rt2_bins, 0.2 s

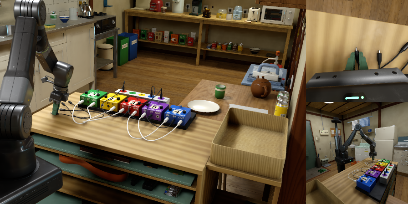R 489 294 22, -11 23 -97, 89 45 1, 10. Base. Camera -536 -970 720, 77 52 -37, 57 -82 5

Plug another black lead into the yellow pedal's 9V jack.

0 100 128 138 130 128 121 254 128 128 128
